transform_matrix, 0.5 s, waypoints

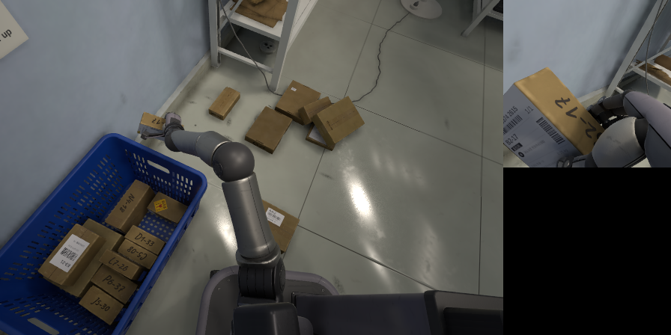R 443 -638 298, 47 -19 -86, -4 -98 19, 47, tips 12 8 105, 18 67 105, 3 68 105, -11 68 102. Base. Camera 155 -106 1104, -5 -45 -89, -99 -9 10
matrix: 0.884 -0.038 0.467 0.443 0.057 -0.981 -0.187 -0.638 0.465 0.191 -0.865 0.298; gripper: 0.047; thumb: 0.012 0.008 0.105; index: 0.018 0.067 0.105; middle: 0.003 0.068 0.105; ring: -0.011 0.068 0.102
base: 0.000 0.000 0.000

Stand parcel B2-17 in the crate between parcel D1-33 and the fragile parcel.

matrix: 0.807 -0.235 0.542 0.506 -0.027 -0.931 -0.364 -0.561 0.590 0.279 -0.758 0.391; gripper: 0.032; thumb: 0.014 0.029 0.102; index: 0.017 0.056 0.104; middle: 0.003 0.060 0.104; ring: -0.010 0.066 0.102
base: 0.000 -0.001 0.000
